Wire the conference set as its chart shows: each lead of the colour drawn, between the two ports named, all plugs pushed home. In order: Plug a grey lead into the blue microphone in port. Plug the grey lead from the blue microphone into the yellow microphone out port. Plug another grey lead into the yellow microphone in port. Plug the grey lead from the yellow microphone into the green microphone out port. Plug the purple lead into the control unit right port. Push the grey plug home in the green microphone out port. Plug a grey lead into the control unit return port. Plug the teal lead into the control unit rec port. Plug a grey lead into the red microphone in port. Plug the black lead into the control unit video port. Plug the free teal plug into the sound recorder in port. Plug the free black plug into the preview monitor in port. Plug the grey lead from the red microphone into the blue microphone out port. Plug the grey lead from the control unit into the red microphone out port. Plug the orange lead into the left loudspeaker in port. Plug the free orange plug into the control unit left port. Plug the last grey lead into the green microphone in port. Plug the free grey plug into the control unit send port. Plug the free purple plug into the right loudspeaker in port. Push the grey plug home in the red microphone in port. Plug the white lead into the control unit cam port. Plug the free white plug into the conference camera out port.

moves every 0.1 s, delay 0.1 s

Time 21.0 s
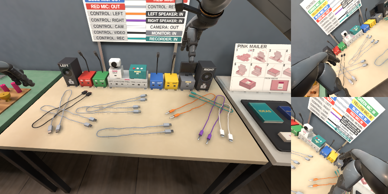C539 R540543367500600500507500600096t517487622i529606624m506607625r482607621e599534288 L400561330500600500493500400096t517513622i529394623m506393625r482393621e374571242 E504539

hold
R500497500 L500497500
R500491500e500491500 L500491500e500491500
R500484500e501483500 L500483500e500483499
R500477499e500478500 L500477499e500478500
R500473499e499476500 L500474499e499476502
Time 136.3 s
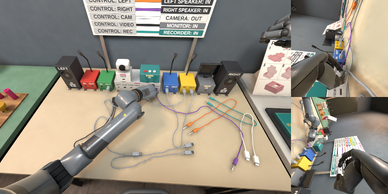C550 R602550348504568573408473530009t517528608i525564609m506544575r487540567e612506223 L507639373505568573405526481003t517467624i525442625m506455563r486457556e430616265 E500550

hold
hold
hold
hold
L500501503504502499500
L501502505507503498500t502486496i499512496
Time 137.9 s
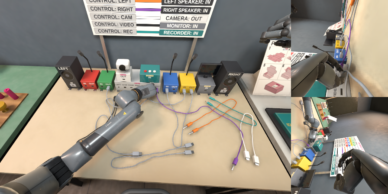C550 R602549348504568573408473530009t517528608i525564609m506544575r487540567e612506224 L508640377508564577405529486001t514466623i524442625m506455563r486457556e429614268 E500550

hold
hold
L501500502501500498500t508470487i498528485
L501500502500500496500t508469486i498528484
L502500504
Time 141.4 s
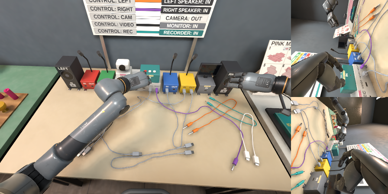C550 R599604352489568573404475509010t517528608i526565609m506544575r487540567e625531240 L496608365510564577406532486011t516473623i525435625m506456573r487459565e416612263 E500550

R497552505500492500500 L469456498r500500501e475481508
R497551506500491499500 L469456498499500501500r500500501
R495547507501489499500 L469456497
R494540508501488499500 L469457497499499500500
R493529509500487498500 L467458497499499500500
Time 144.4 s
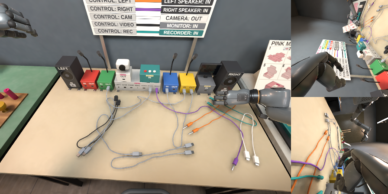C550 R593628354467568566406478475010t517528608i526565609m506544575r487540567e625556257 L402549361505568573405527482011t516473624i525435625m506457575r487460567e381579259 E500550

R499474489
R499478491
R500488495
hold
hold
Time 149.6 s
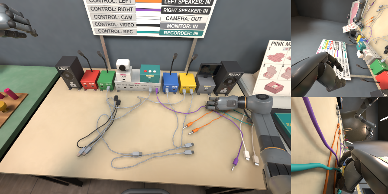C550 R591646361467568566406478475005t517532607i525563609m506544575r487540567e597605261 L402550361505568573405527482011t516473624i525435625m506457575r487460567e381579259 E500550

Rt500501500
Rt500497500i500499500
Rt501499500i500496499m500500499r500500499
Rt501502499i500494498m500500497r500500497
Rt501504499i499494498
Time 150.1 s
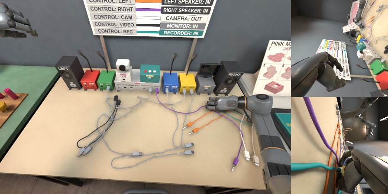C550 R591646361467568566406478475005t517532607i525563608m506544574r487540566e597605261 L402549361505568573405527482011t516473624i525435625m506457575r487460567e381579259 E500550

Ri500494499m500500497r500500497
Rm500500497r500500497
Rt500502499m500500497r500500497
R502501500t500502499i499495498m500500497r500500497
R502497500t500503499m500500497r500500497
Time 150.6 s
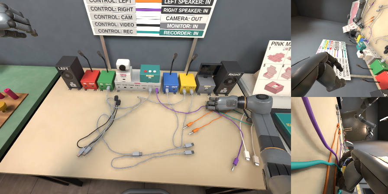C550 R591646361467568566406478475000t518535606i525560608m506544569r487540561e597605261 L402549361505568573405527482011t516473624i525435625m506457575r487460567e381579259 E500550

R501495500i499495499m500500497
R500493500m500500497r500501498
Rt501503499i500495498m500500497r500501498
Rt501504499
Ri500495498m500501498r500501499
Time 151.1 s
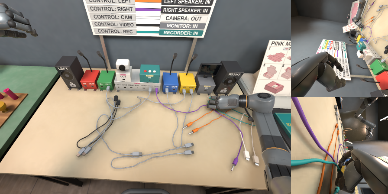C550 R591644361467568566406478475000t517535606i525558608m506544565r487541557e597605260 L402549361505568573405527482011t516473624i525435625m506457575r487460567e381579259 E500550

hold
R500498500t501507498i499493497m500501500
R500489500t502513494i499487492m500500501r500500501
R501479500t503518490i499483488
R502468498501500501500i499482488
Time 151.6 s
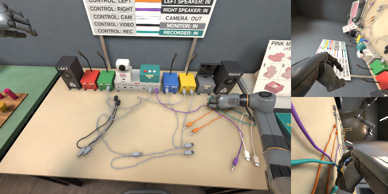C550 R591641361467568566406478475000t517536607i525558609m506545564r487542557e597605259 L402549361505568573405526482011t516473624i525435625m506457575r487460567e381579259 E500550

R504459495502500502500t504519490i499481487r500501499e505499492
R508454490504501502500m500500499
R511452485505501503500
R513453482506501503500
R515453480506501503500
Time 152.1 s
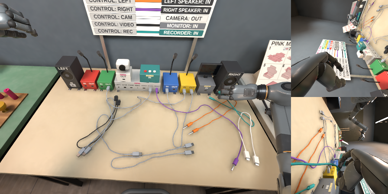C550 R594617356466562571406476475000t516536607i525558609m506545563r486543557e601604253 L402549361505568573405527482011t516473624i525435625m506457575r487460567e381579259 E500550

R516454479506501504500e506498487
R515454480506501504500e505498490
R513453481507501504500e506496492
R512452483507501503500e507495495
R510450486506501503500
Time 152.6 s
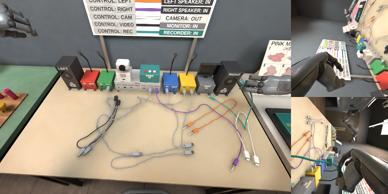C550 R602591345464551578407473474000t516536607i525558609m506545563r486543557e605602246 L402550361505568573405527482011t516473624i525435625m506457575r487460567e381579259 E500550

R508450490506501503500
R505449494506501503500
R503448496506501503500
R502448497506501503500e506489514
R501447499506501503500e505487517
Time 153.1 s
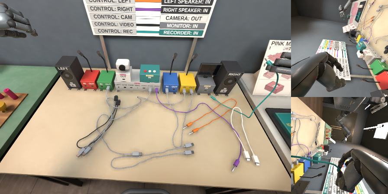C550 R606562340463540584408471473000t516536607i525558609m506545563r486543557e610597247 L402549361505568573405527482011t516473624i525435625m506457575r487460567e381579259 E500550

R500447500506501503500e507484517
R500448500506501503500e508482516
R500450500506501503500e507482516
R500452500506501503500e506481515
R499458500505501502500e505483513
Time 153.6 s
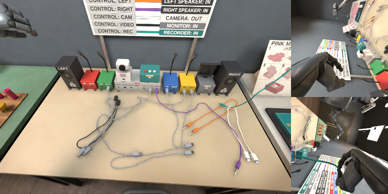C550 R606533340463529588409470472000t516536607i525558609m506545563r486543557e614588256 L402549361505568573405526482011t516473624i525435625m506457575r487460567e381579259 E500550

R499466500504501502500
R500474500503501502500
R500480500503501501500
R500489500
hold
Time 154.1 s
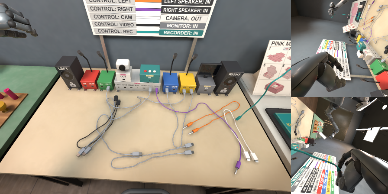C550 R606518340463522590409469471000t516536607i525558609m506545563r486543557e617580262 L402549361505568573405527482011t516473624i525435625m506457575r487460567e381579259 E500550

hold
hold
hold
hold
hold
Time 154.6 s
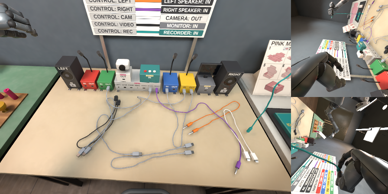C550 R606517340464522591409469471000t516536607i525558609m506545563r486543557e617579262 L402549361505568573405526482011t516473624i525435625m506457575r487460567e381579259 E500550

hold
hold
hold
hold
hold
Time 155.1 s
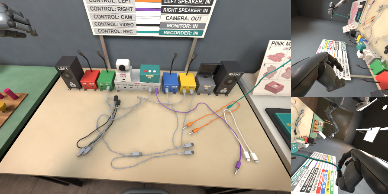C550 R606518340464522591409469471000t516536607i525558609m506545563r486543557e617579262 L402549361505568573405526482011t516473624i525435625m506457575r487460567e381579259 E500550

hold
hold
hold
hold
hold
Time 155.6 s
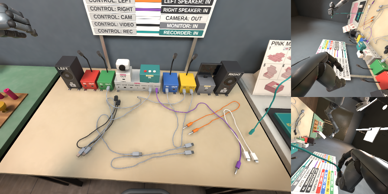C550 R606518340464522591409469471000t516536607i525558609m506545563r486543557e617579262 L402549361505568573405527482011t516473624i525435625m506457575r487460567e381579259 E500550

hold
hold
hold
hold
hold
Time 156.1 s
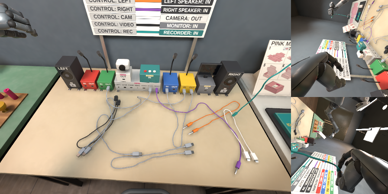C550 R606518340464522591409469471000t516536607i525558609m506545563r486543557e617579262 L402549361505568573405527482011t516473624i525435625m506457575r487460567e381579259 E500550

hold
hold
hold
hold
hold
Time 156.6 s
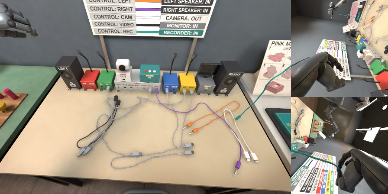C550 R606518340464522591409469471000t516536607i525558609m506545563r486543557e617579262 L402549361505568573405527482011t516473624i525435625m506457575r487460567e381579259 E500550

hold
hold
Rt506519490i499480486
hold
hold
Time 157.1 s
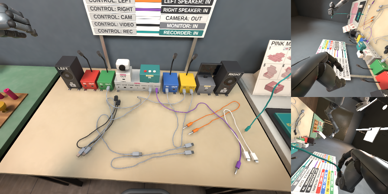C550 R606518340464522591409469471000t517536607i525558610m506545563r486543557e617579262 L402549361505568573405527482011t516473624i525435625m506457575r487460567e381579259 E500550

hold
hold
hold
hold
hold
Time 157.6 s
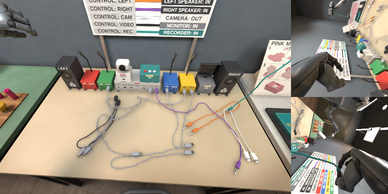C550 R606518340464522591409469471000t518536608i525558610m506545563r486543557e617579262 L402549361505568573405527482011t516473624i525435625m506457575r487460567e381579259 E500550

hold
hold
hold
hold
hold
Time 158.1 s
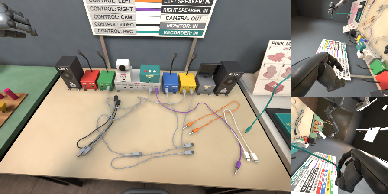C550 R606518340464522591409469471000t518536608i525558610m506545563r486543557e617579262 L402549361505568573405527482011t516473624i525435625m506457575r487460567e381579259 E500550

hold
hold
hold
hold
hold
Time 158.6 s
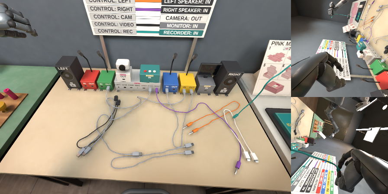C550 R606518340464522591409469471000t518536608i525558610m506545563r486543557e617579262 L402549361505568573405527482011t516473624i525435625m506457575r487460567e381579259 E500550

hold
hold
hold
hold
hold
